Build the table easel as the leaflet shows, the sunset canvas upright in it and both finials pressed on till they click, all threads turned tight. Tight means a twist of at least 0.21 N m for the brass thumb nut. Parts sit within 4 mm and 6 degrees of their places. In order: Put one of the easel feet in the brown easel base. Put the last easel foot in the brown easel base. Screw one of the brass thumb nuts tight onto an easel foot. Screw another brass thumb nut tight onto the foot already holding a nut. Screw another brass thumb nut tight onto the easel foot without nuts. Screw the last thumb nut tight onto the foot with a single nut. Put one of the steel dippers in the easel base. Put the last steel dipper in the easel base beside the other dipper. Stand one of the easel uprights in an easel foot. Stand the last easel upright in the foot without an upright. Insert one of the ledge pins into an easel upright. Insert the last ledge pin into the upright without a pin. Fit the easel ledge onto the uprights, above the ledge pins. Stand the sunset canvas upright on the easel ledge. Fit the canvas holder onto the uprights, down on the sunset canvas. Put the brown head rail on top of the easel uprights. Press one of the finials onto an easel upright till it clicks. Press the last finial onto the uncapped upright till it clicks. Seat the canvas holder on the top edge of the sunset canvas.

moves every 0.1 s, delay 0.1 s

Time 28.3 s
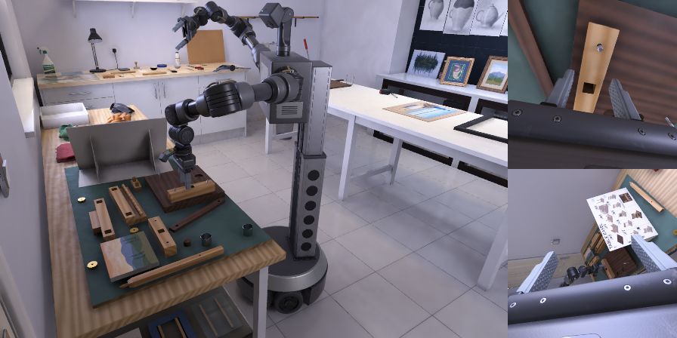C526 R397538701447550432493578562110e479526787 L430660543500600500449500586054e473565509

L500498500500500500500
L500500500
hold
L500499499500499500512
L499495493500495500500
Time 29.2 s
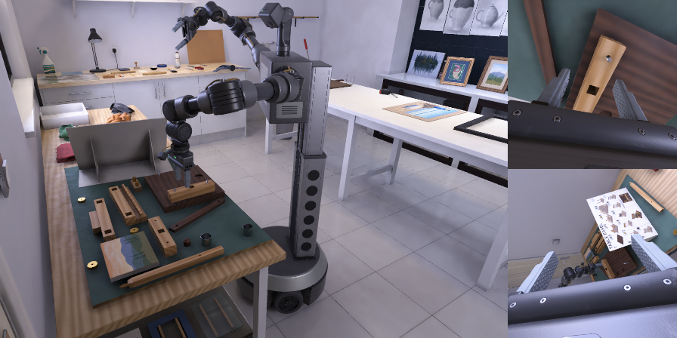C526 R397538701447550432493578562110e479526787 L429654533500600500429500570066e478562505

L491483442500460500500e515486491
L491491438500459500500e510492494
L490497437500459500500e503500498
L490505437500459500500
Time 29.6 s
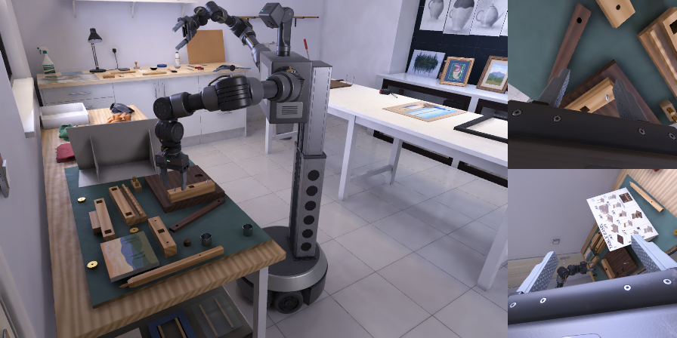C526 R397537701447550432493578562110e479526787 L425649511500600500403500524066e482559503

L490511440500460500500
L491522444499459500500
L492531450499461500500
L493538459499467500500
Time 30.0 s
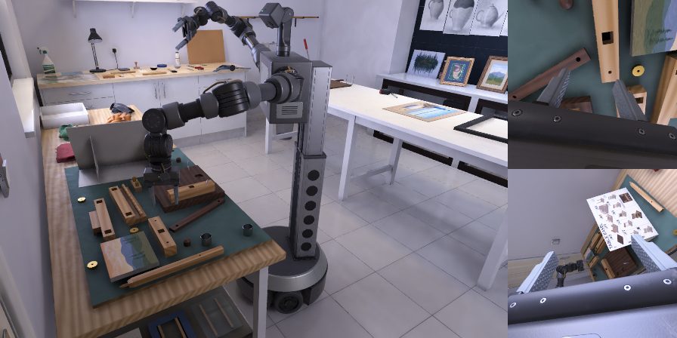C526 R397538701447550432493578562110e479526787 L422656489500600501404500471066e478567505

L494538469499475500500
L496533482499485500500
L498523492499493500500
L499512498
